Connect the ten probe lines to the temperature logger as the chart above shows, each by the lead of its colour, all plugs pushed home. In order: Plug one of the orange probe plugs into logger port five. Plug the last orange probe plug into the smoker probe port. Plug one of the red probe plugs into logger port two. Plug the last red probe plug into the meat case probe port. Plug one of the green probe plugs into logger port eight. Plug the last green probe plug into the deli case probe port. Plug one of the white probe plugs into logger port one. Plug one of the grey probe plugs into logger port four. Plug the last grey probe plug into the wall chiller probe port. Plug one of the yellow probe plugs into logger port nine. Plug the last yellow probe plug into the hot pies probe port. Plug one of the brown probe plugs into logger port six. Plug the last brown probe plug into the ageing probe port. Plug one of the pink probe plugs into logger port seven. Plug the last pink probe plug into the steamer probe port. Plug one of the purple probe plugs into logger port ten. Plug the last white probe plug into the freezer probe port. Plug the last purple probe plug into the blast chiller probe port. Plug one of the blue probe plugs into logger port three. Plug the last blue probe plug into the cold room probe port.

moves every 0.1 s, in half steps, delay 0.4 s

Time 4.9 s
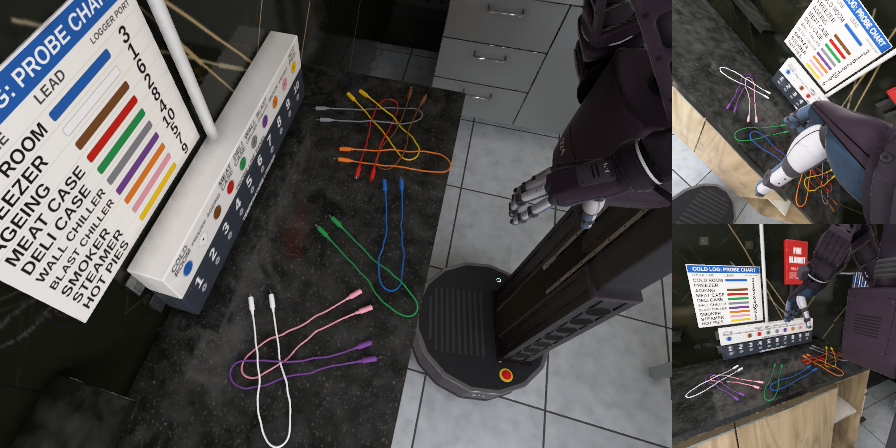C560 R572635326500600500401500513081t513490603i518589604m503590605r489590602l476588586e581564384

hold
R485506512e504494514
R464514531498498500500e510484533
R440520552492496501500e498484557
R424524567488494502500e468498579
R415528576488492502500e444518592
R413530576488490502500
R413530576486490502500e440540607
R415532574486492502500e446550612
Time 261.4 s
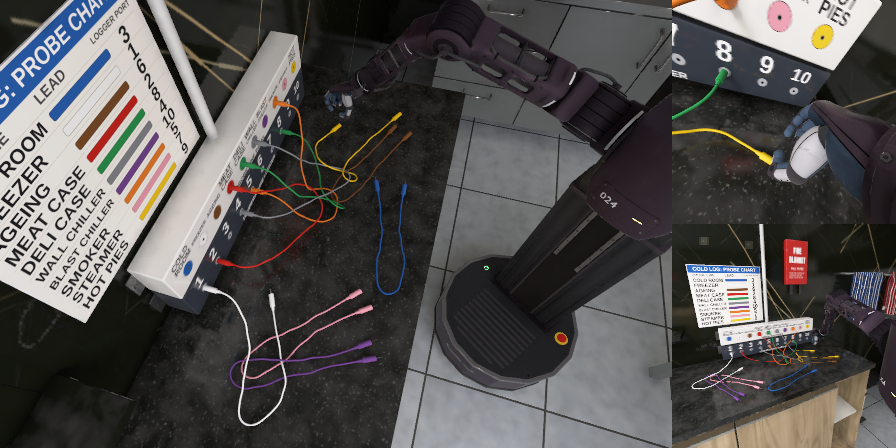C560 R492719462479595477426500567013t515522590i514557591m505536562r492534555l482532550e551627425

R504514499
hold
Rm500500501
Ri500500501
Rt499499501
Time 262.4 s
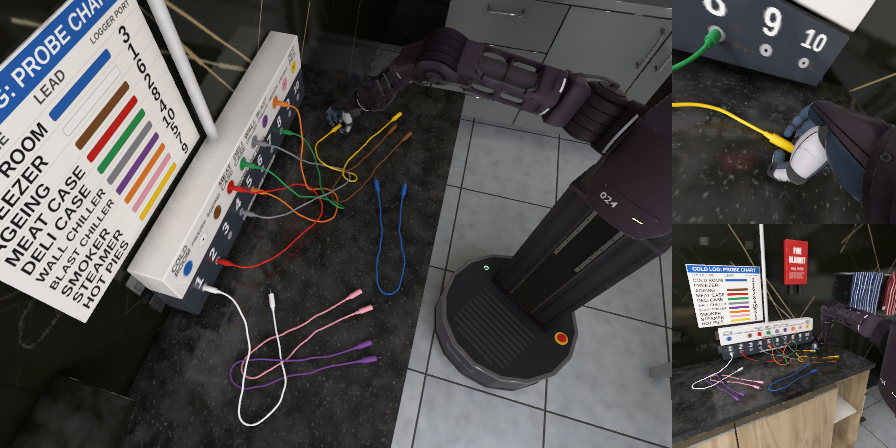C560 R493732462478595478429500570012t515522590i514557591m505536562r492534555l482532550e547640422

Ri500495500
hold
Rt500497500i499500500
Rt500507497i501493496m500500499r500500499l500501499
Rt501515492i503486490m500500497r500500497l501500498
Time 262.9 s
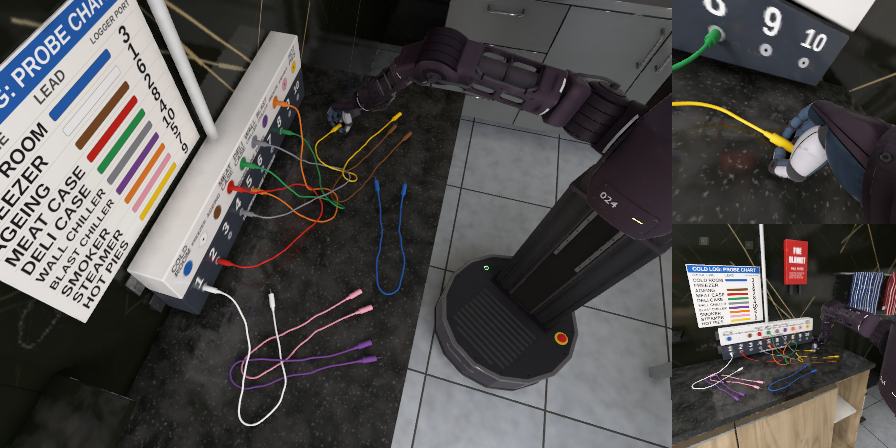C560 R493732462478595478429500570006t515526590i515552591m505536562r492534555l482532550e547640422

Rt502521488i504481486l501500498
Rt502517490i503484490m500500497l501500498
Rt502513494i502487494m500500497r500500498l501500498
Rt501508497i501491496r500500498l500500498
Rt501506498i501493497m500500497r500500498l500500498
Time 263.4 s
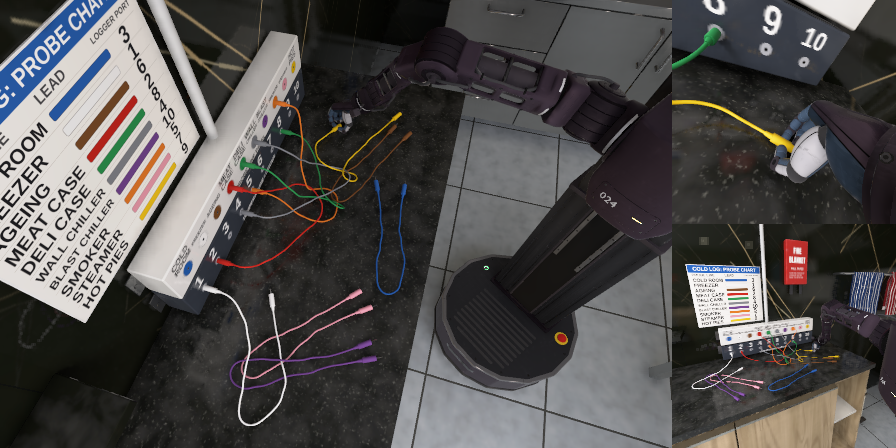C560 R493732462478595478429500570001t515529589i516547589m506536560r492534554l482533549e547640422

Rt501505498i501494497r500500498l500500498
Rt501504498i501495497m500500498r500500498
R504498499i501495498m500500498r500500498l500501498
R509484502m500501498r500501498
R519470507
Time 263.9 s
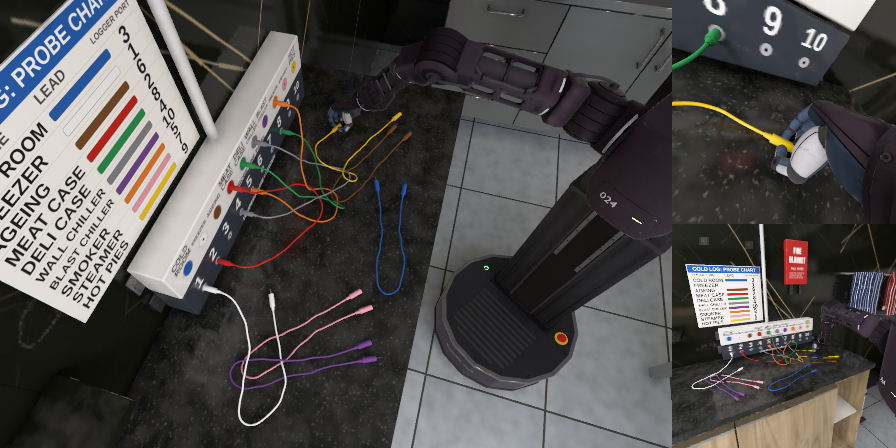C560 R493732462478595478429500570001t515529589i516547591m506537556r492533551l482533546e547640422

R543468521500496500500m500501499l500501499e515466517
R568474535500490500500e518472528
R586486547500488500500t501505498i501494496r499501499e520484536
R593492551500486500500t501507498i501493496l500501500e519498540
R593498551500486500500t501508497i501492495e520506542
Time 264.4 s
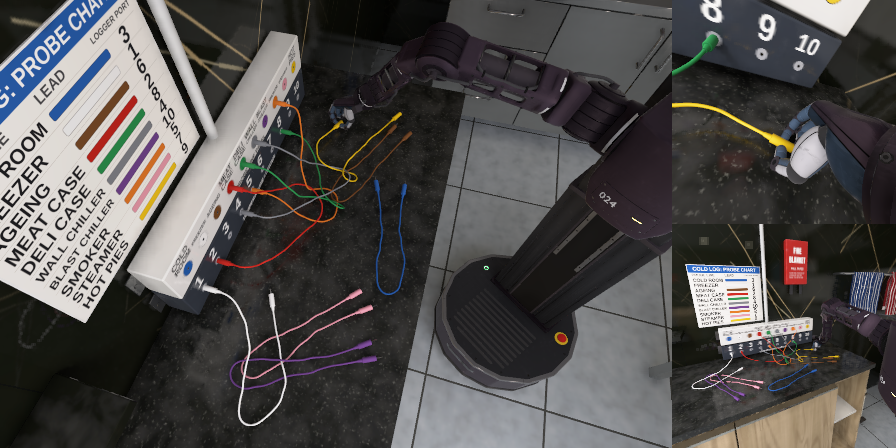C560 R495728463478595478429500570002t515528589i516548591m506537553r492534548l482534543e547638422

R592498549500484500500t501510496i501491495r500501500e521512544
R588502546500486500500t501511495i501489494e521520544
R580506542500488500500t501506497i500493496e522520542
R568512535500490500500t501504498i499495497r500501499
R553518527
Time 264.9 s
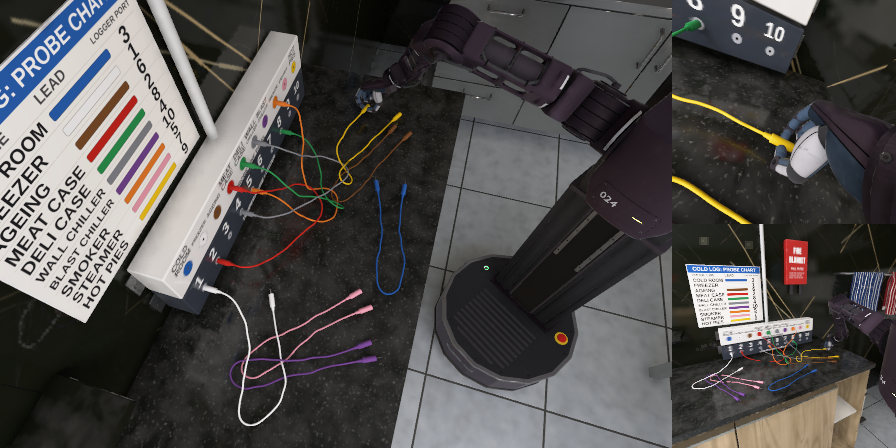C560 R516726475481595476421500562002t515528590i516547591m506538552r491535547l482535543e552634430

R531524516
R515524508
R504516501
hold
hold
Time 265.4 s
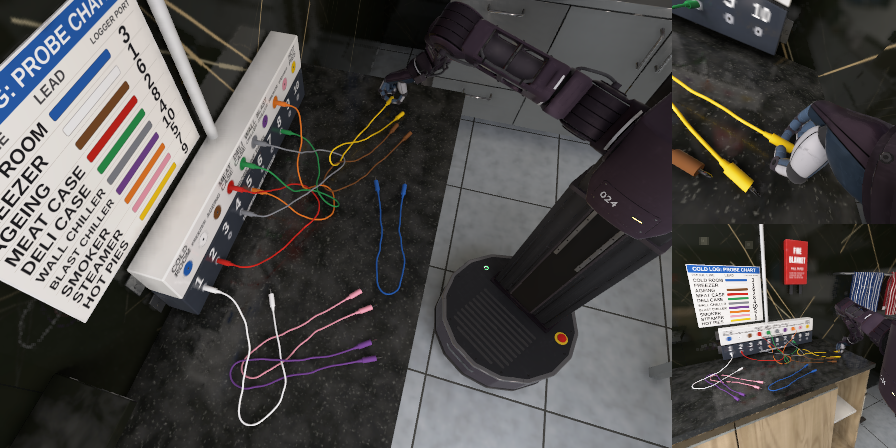C560 R534729485483595474416500555002t515528590i515547591m506538552r491536547l482535543e557639440

hold
Rt500503499i500498499
Rt500500501i500499500
Rt500498500i500502500
Rt500496500i500504500
Rt499493500i499509499m500499502r500500501l500500501
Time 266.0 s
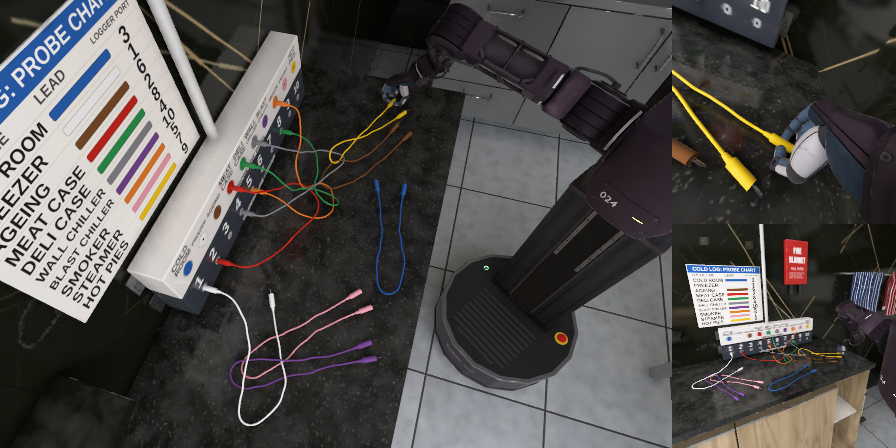C560 R534732485483595474416500555002t515528590i515547591m506538552r491536547l482535543e558641442

Ri499508500m500499506r500498505l500498504
Rt499498500i499505500m500498506r500499504l500499503
Rm500499506r500498505l501498504
Rm500500504r500499504l501499503
Rm500501503r500499504
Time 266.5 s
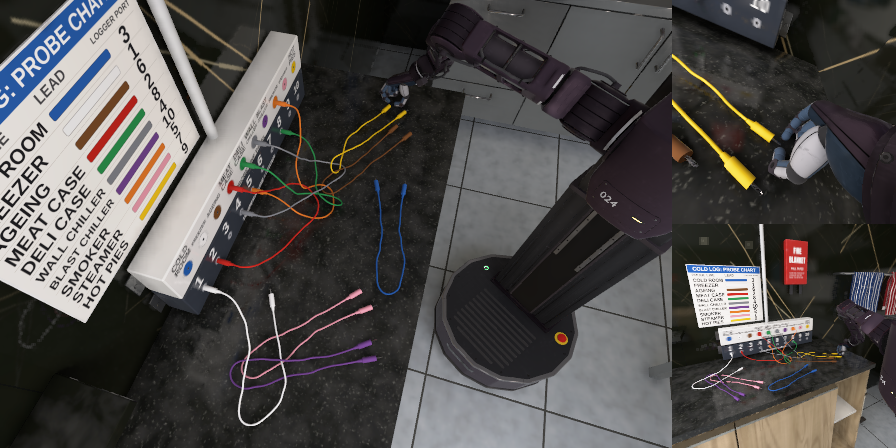C560 R534732486483595474416500555009t515523590i515552591m506537553r492536547l482535543e558641442

Rr500500502
R501498498r500500501l500500501
R502486499l500500501
R502468499
R502448508
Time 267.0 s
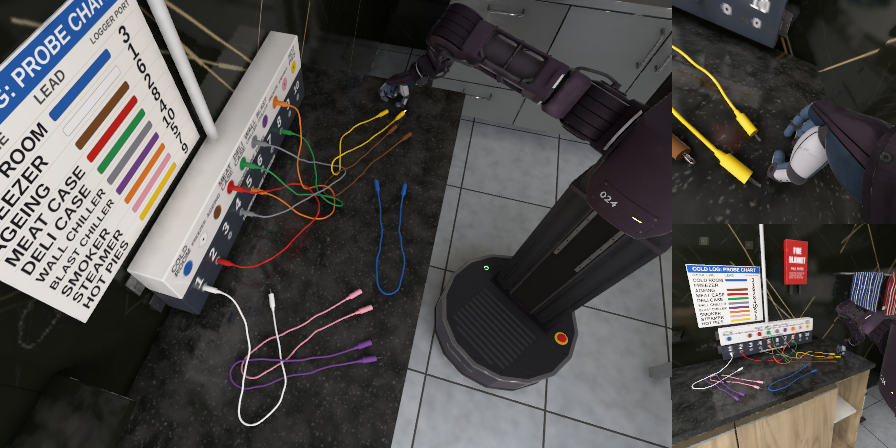C560 R534732486483595474416500555013t514521590i514557591m506536562r492534555l482533549e558641442

R508434521
R510434530
R511444532
R507462525
R504482513
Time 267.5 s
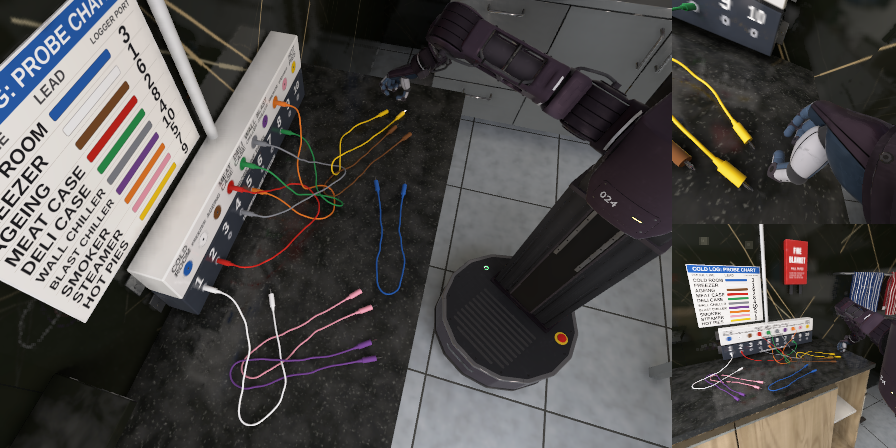C560 R535724487483595474416500555013t514521590i514557591m506537562r492534555l482533550e557639440

hold
hold
hold
hold
R504490476500504500500
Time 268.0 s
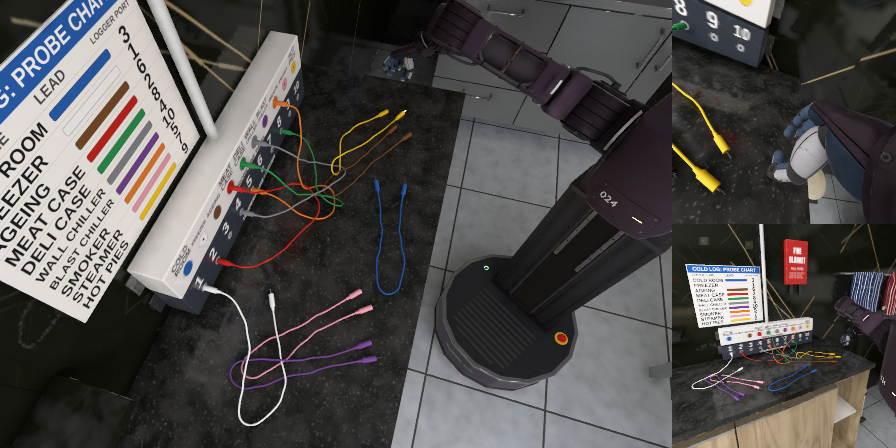C560 R536714493483595474416500555013t514521590i514557591m506537562r492534555l482533550e557637439

R506484461500510500500
R504484468500522500500
R501492487500534500500
R501498502500538500500
R502500506500540500500
R502500506499540498500
R501500504500540500500e495486483
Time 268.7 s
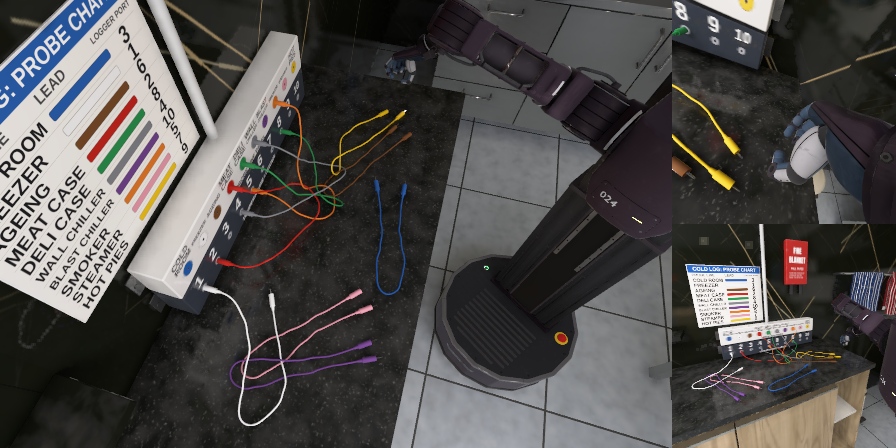C560 R537712489481595476421499561013t514521590i514557591m506537562r492534555l482533550e554633434

R501502502500540500500
R501502502500540500500
R502500499500536500500
R502500493500530500500
R504510484502520499500
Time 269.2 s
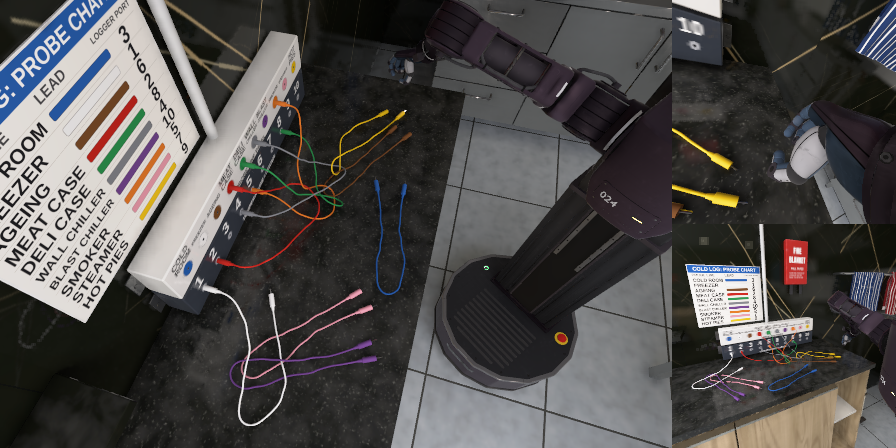C560 R537712490474595483446500584013t514521590i514557591m506537562r492534555l482533550e552630428

R504518478501510498500
R502516483
hold
hold
hold
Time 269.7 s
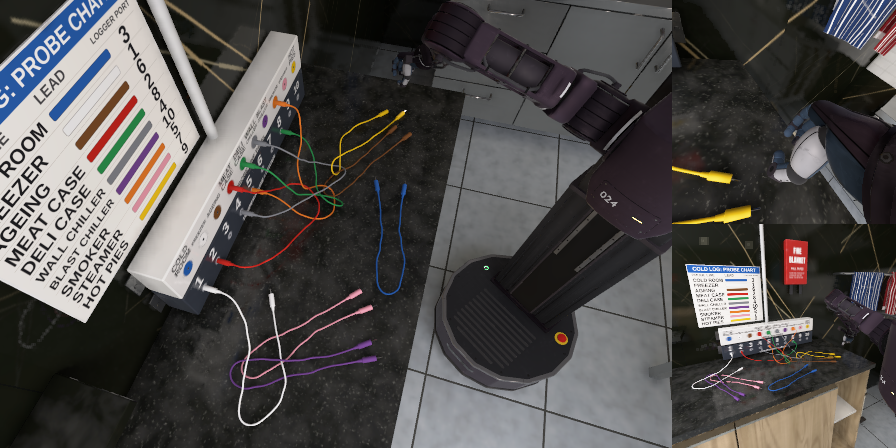C560 R537713490470595492472500596013t514521590i514557591m506537562r492534555l482533550e550628423

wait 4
R499498498
hold
hold
hold
R485508475
R468520453
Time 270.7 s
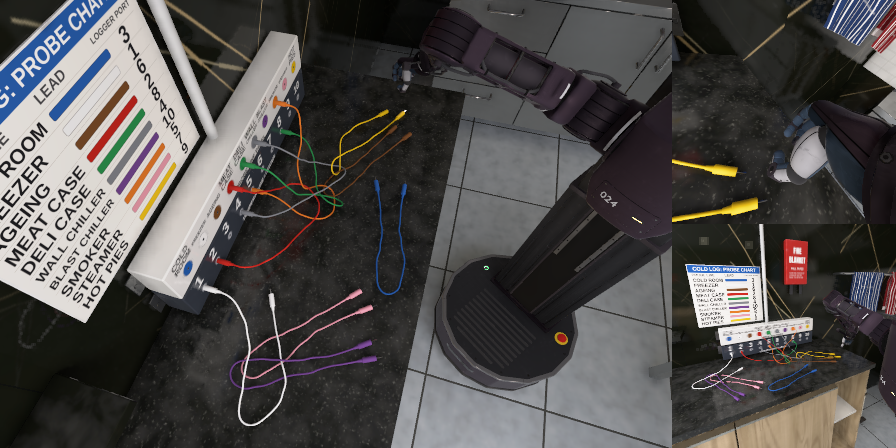C560 R537715488471595492474500596013t514521590i514557591m506537562r492534555l482533550e549629421

R456534438
R456544439
R470554459
R485556477e489546497
R498546492
R501532498
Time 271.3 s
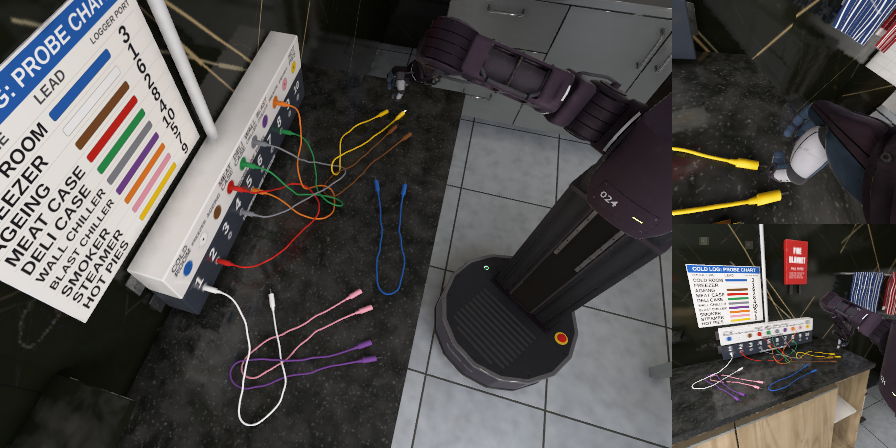C560 R531719481471595492474500596013t514521590i514557591m506537562r492534555l482533550e547631415

R504516499
R504504499501502502500
hold
Rt500500501m499500502
hold
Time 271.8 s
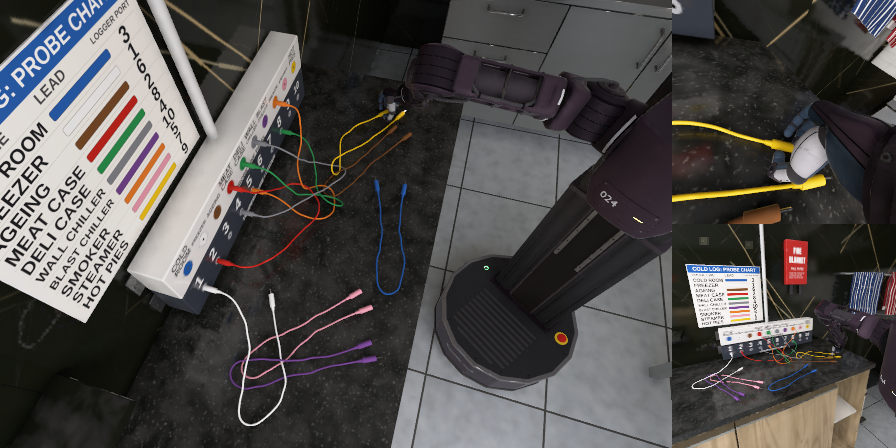C560 R527731475471595492474500596013t514521590i514557591m506537562r492534555l482533550e544641412

hold
Rt500505500i501495500m500500501
R499502498
hold
Ri500495500
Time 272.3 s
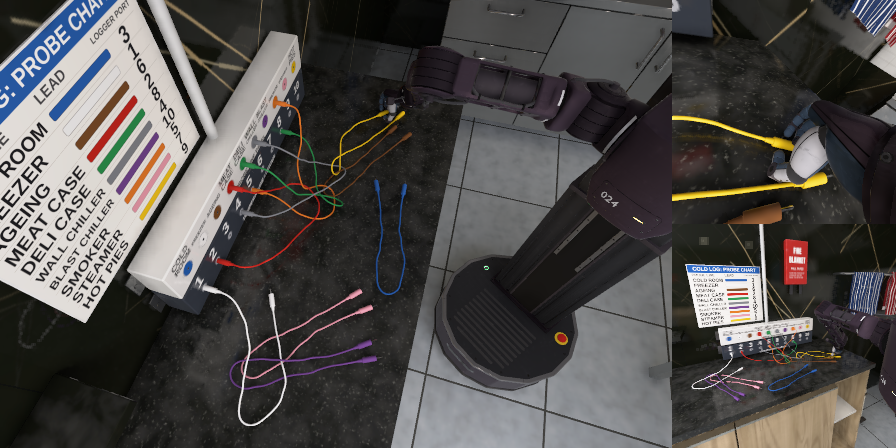C560 R527732475470595493475499597013t515521590i514557591m505536562r492534555l482533550e544641412

hold
Rt500499500i500498500
Rt500502498i501497498m500501500
Rt501511494i502490493m500500498r500500498l500500498
Rt502519490i504483488m500500497
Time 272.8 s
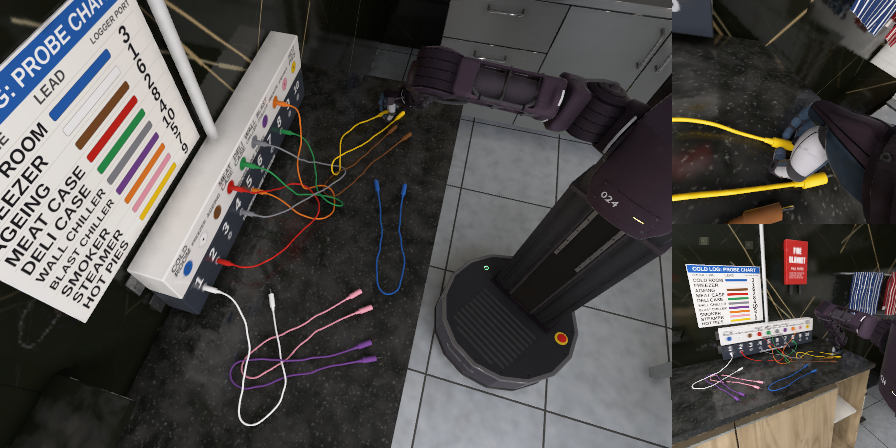C560 R527732475470595493475499597006t515526590i515552591m505536562r492534555l482533550e544641412

Rt503519490i504484489r500500497l501500498
Rt502516492i503486492m500500497l501501498
Rt501513494i502488494r500500498
Rt501509497i502491497m500500497r500500498l500500498
Rt501506498i501493498r500500498l500500498
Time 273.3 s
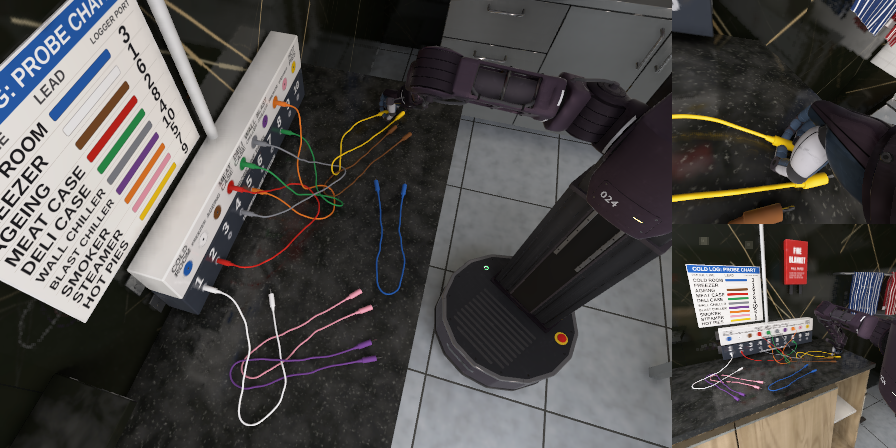C560 R527732475470595493475500597001t515528588i516547589m505537559r492534554l482533548e544642412

Rt500505498i499494497m500500498r500500498
R501498498t501507497i499492496m500501498r500500498l500500498
R509486495t501508496i501491495r500501498l500501498
R521470494i501492495
R550466486t501504498i500495497m500501499
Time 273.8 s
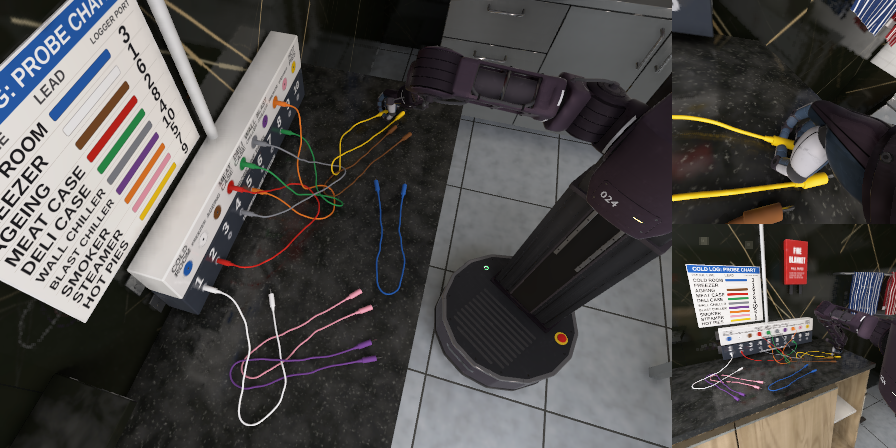C560 R527732475470595493475500597001t515529589i519548591m505537555r492534550l482533545e544642412

R581474480500504500500i500495497r500501499
R601484474500506500500t501505498l500501500e503496503
R607492473500506500500t501507497i501493496
R607500473500506500500t501509496i501492495r499501499
R599504477t501510496i501491495
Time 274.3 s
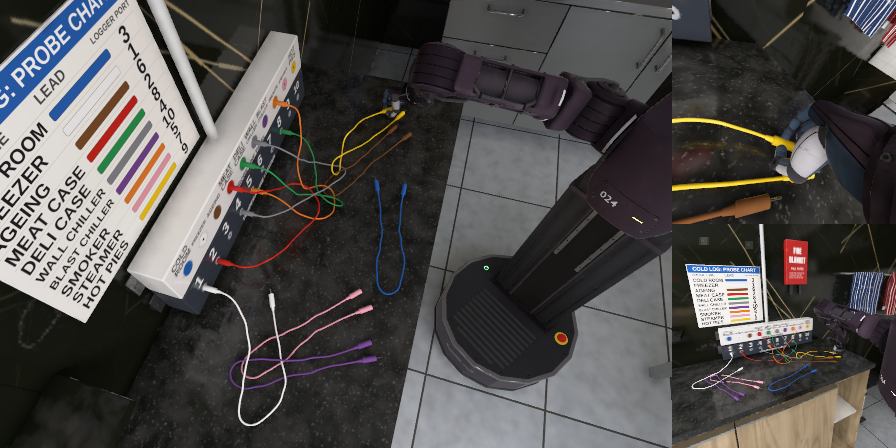C560 R531728474470595493474500597002t515528589i516548591m505538553r492534548l482535543e544638411

R585510478499504498500t501511495i502490494
R568516483t501512494i502489494
R545524490498502501500e509524541
R523528494t501510496i502490496
R508520498t501509497i500492496
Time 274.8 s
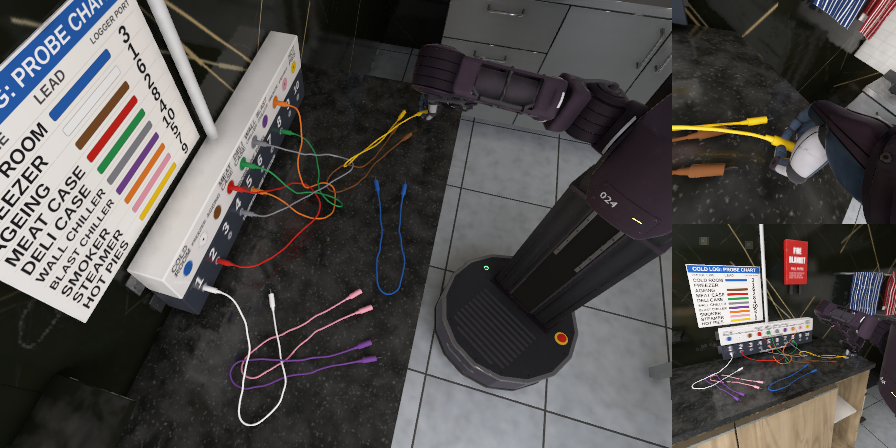C560 R557726468469595494479499598002t515528589i515548591m505538552r491536547l482536543e544641413

Rt501506498i498494497
R501500498
hold
hold
hold
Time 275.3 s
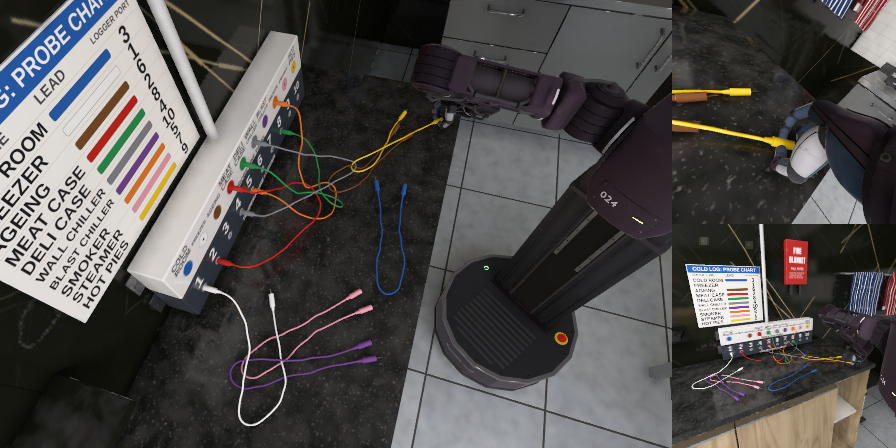C560 R567731465469595494480500598002t515528590i519547592m505538552r491536547l482536543e545647420

hold
R502500501
hold
hold
hold
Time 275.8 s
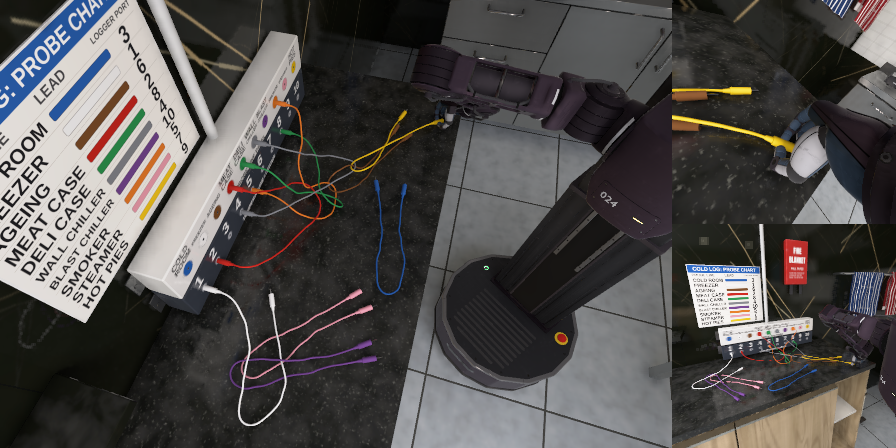C560 R567732465470595494480500598003t515528590i515547591m505538552r491536547l482536543e545647420

Rt501505498i501496498
Rt500501500i500499500
Rt500498500i500501500
Rt500496500i500503500
Rt500494500i499508499m500500501r500500501l500500501
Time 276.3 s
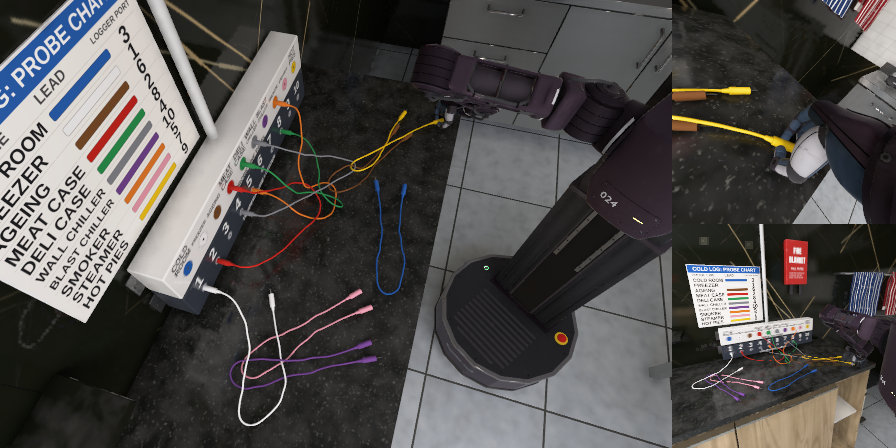C560 R567732466470595494480500598003t515528590i515547591m505538552r491536547l482536543e545647421

Rt499493501i499510499m500499504r500499503l500498502
Rt499496500i499506500m500500505r501497504l501497503
Rm500500505r500499505l500499503
Rt499499500m500500505l500500502
Rm500499504r500500502l500500501
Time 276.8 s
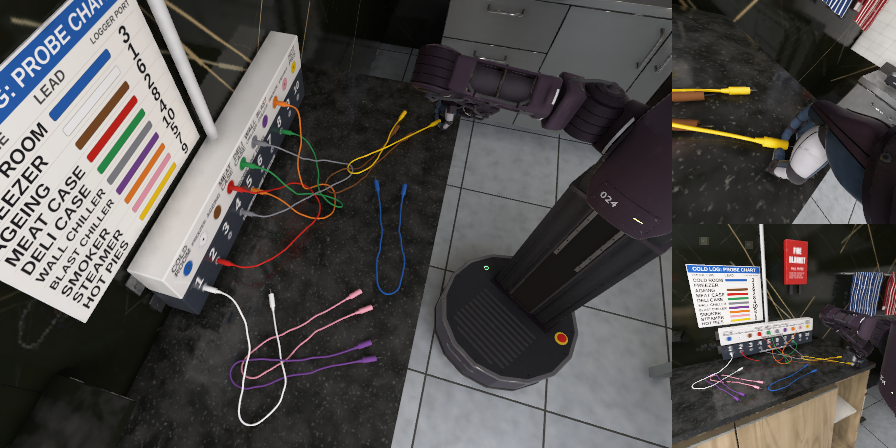C560 R567732466470595494481500598009t515523591i515551592m505538553r491536547l481536543e545647421

R501498498t499500500m500499503r500500503l501499504
Rt499502499i500498499l501499503
R500492500t500505498i501495498m500500499r500501500l501500501
R499474502t500501500i500500501m500500499r500500499
R494456510i500502501m500500501r500500501l500500501
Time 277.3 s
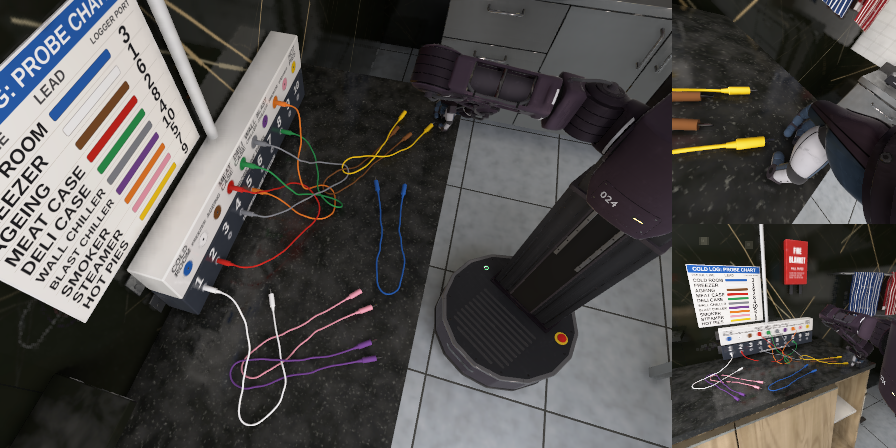C560 R567732466470595494481500598015t514520591i514557591m505537560r491534553l481533547e546647421

R487440522t500499501l500500501
R482434534
R481440536
R485458529
R492478517
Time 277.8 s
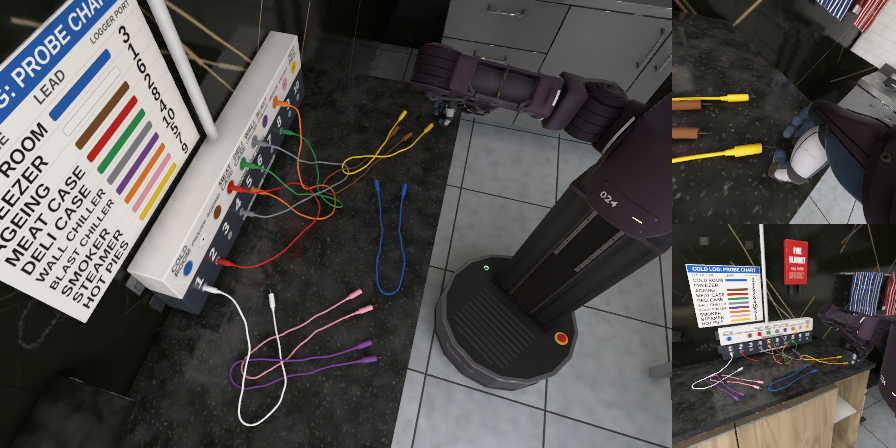C560 R566727467470595494481500598012t514522590i515556592m505537561r492534554l482533549e545644418

R497492505
hold
hold
hold
hold
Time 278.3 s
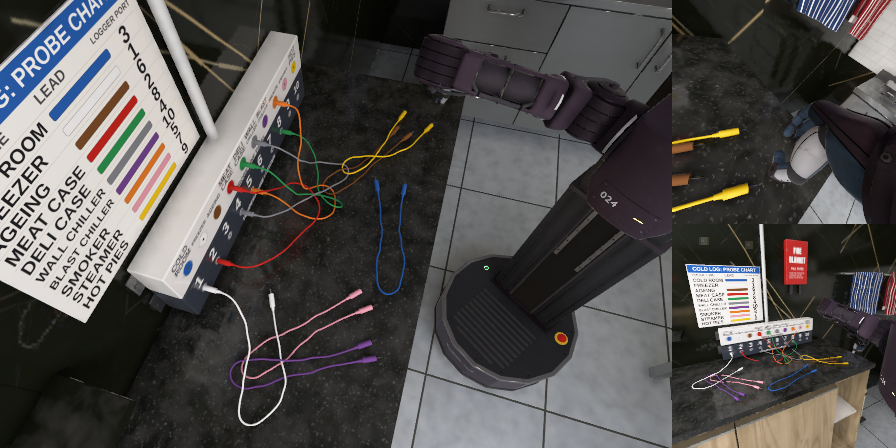C560 R563715474470595494480500598013t514522590i515557592m505537562r492534556l482533550e545637415

R501482498e503486497
R501468498e504476493
R501462498
R501466498
R500478500
hold
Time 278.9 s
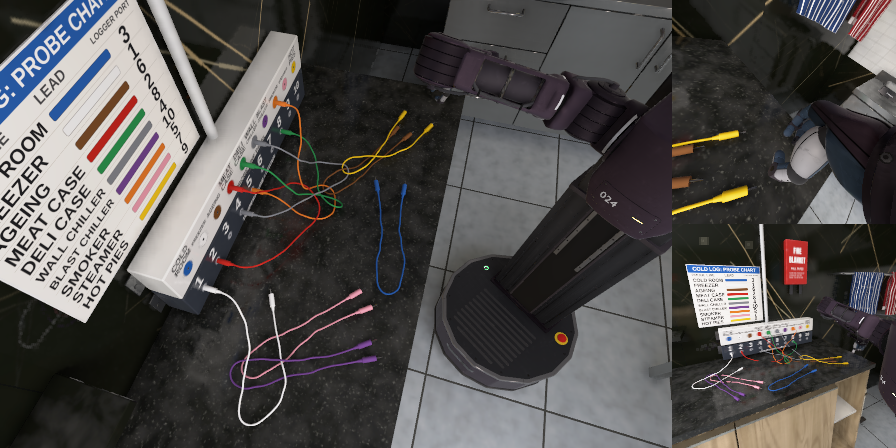C560 R562713474470595494480500598013t514522590i515557592m505537562r492534556l482533550e545636415

hold
hold
hold
B500499504
B499494515
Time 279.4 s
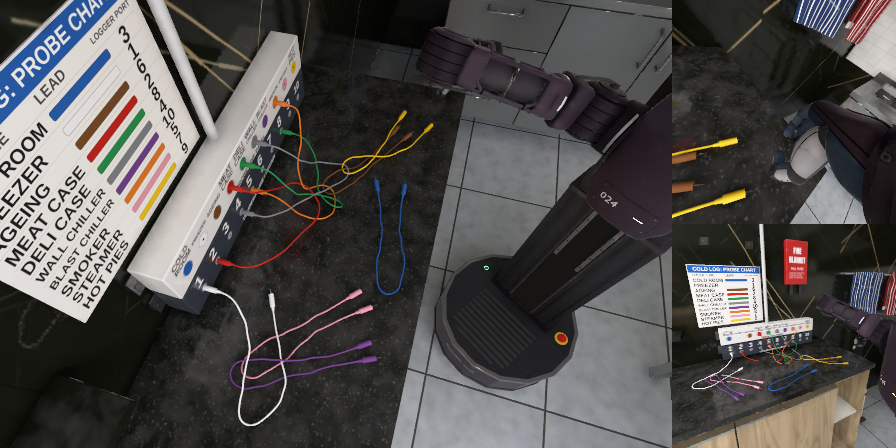C560 R562707474470595494481500598013t514522590i515557592m505537562r492534556l482533550e546632412

B499488530
B499481546
B499476558
B498472569
B498471573
B498470575
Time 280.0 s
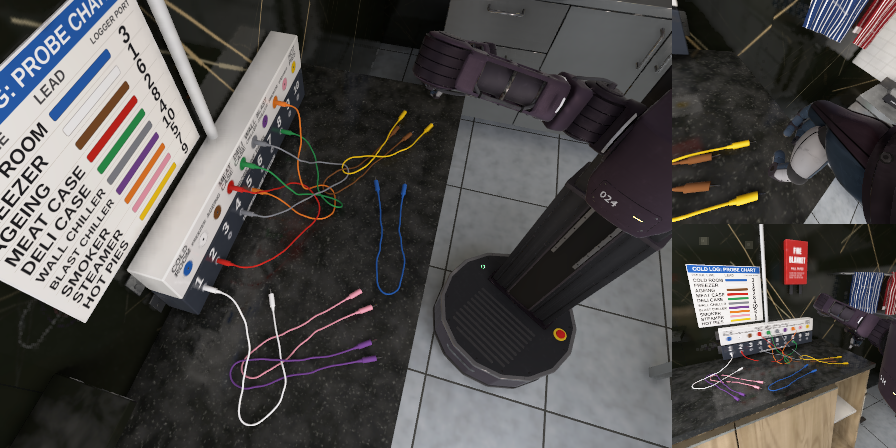C560 R555707471470595492475500597013t514522590i515557592m505537562r492534556l482533550e543632410

B499472571
B499475563
B499479551
B499485537
B499492521
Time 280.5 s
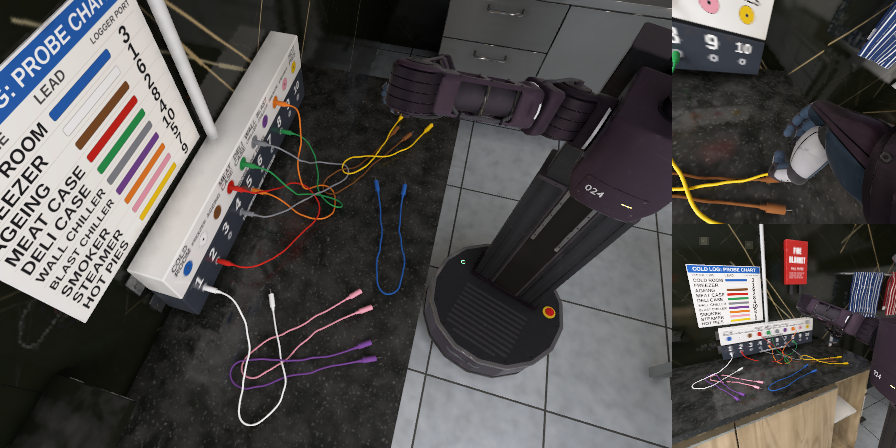C560 R525707455473595485452500588013t514522590i515557592m505537562r492534556l482533550e529632393

hold
hold
R504498499
hold
hold
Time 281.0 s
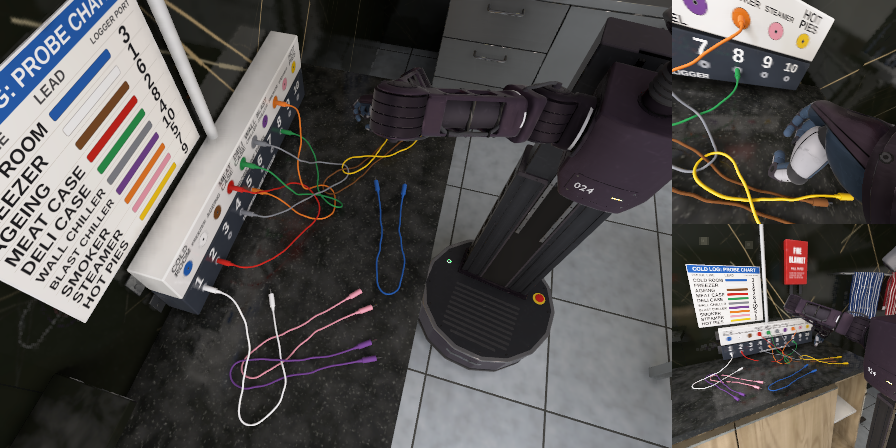C560 R510707442475595481440500580013t514522590i515557592m505537562r492534556l482533550e522632379

hold
hold
hold
R525502508500504500500
R546506516500512500500
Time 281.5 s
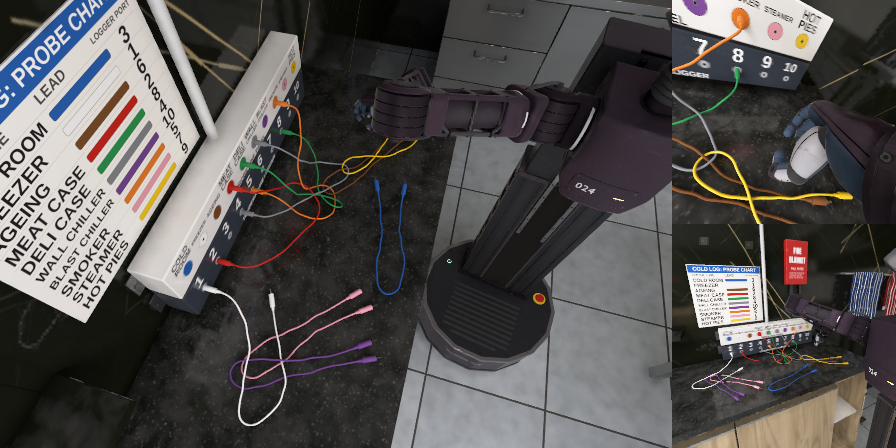C560 R511707442475595481440500580013t514522590i515557592m505537562r492534556l482533550e522632379

R544506516500524502500
R527502509500534502500
R516500503500540502500
R514500500500542502500
R514502500500542502500
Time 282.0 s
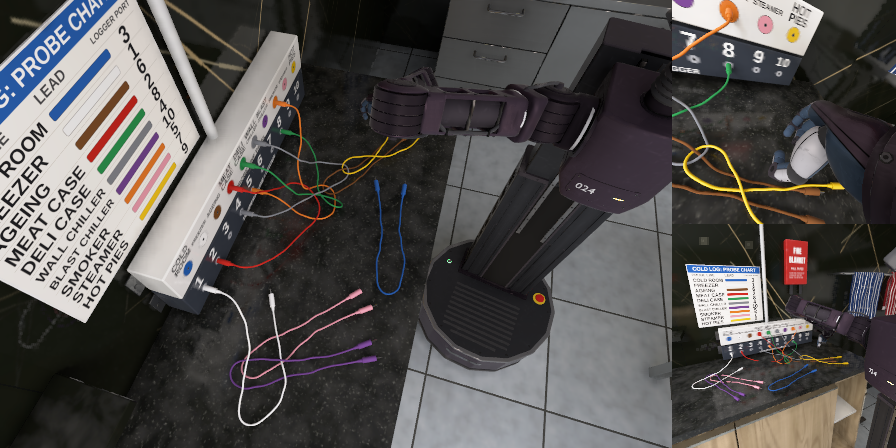C560 R516708444474595483445500583013t514522590i515557592m505537562r492534556l482533550e522633381

R514502502500542502500
R514500502500540500500
R512500502500540500500
R512500502500540502500
R512500502500542502500
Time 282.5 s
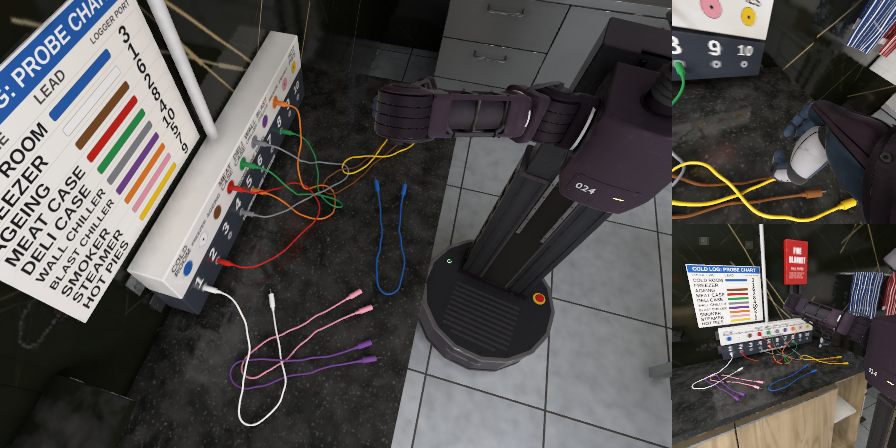C560 R520709446468594492477500597013t514522590i515557592m505537562r492534556l482533550e523631377

R514500502500542502500
R514500502500542502500
R512502502500540500500
R512502502502540500500
R512500502502540502500
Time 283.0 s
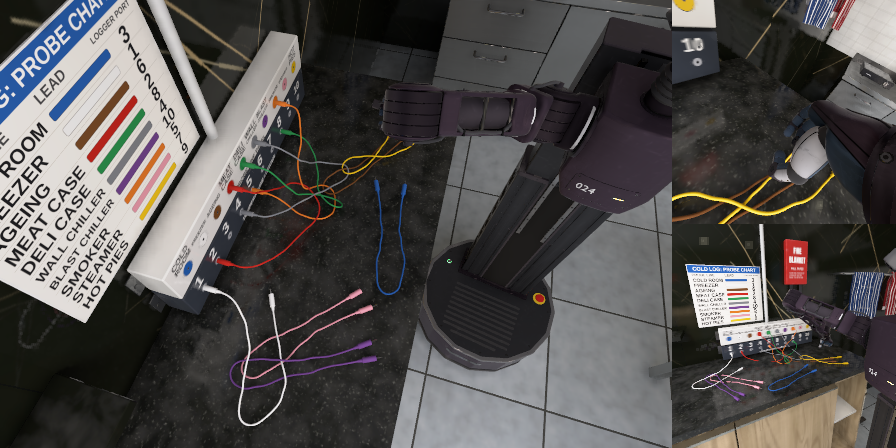C560 R522709447466594504513500599013t514522590i515557592m505537562r492534556l482533550e526626372

R514500502502540502500
R514502502500542500500
R512502502500542500500
R512500502502540502500
R512500502502540502500
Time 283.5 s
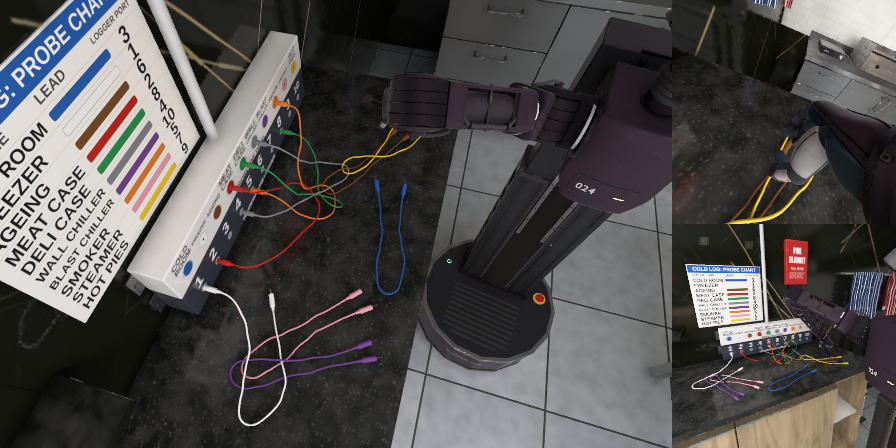C560 R525709449468593517547500588013t514522590i515557592m505537562r492534556l482533550e528622372

R512502502502540500500
R512502502500542500500
R511502504502542500500
R513500504502542502500
R514500502502540500500
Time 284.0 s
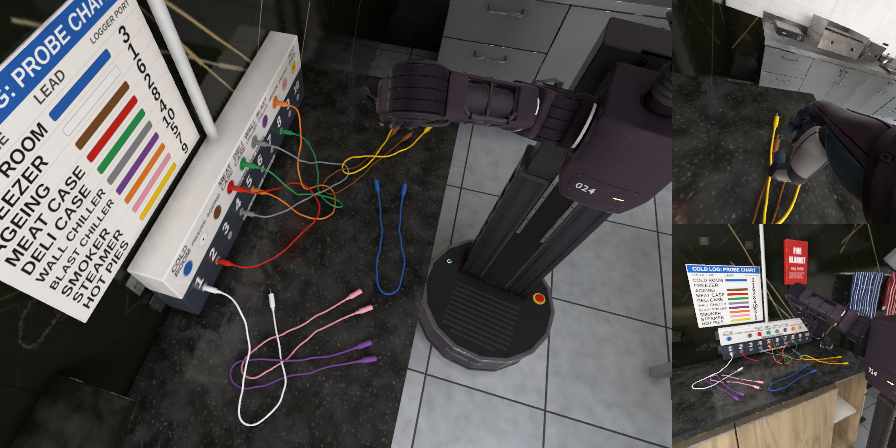C560 R528710450475593528575500566013t514522590i515557592m505537562r492534556l482533550e528620376

R512500502500540500500
R511500504502540500500
R511502504502540500500
R512502502502540500500
R512500502502540500500
